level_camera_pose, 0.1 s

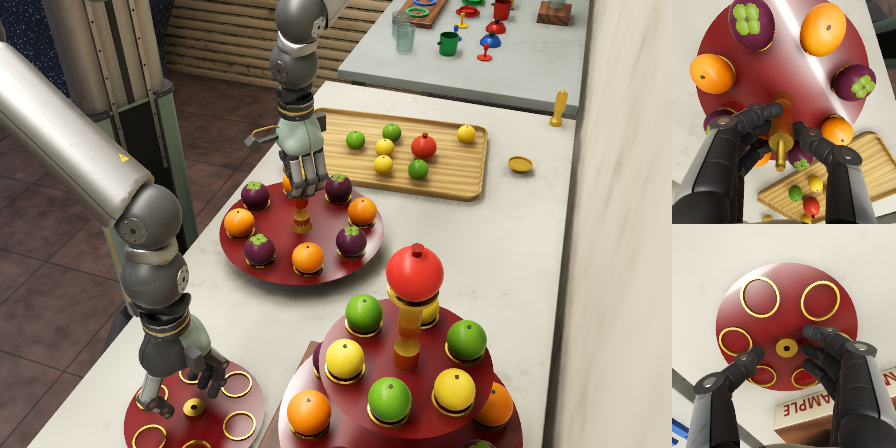R -215 739 528, 0 100 0, 67 0 75, 43, tips 0 -32 145, 23 29 146, 0 29 146, -23 29 146. L -67 645 905, 0 100 0, -51 0 86, 21, tips 0 17 144, 23 -11 144, 0 -21 147, -23 -11 144. Base. Camera 1585, 0 63 78, 100 0 0
R446685382500600500567500575043t500500500i500500500m500500500r500500500 L483661476500600500449500586021t500500500i500500500m500500500r500500500 B500500500

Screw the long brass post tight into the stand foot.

L483661476500600500490500599006t500490496m500512497
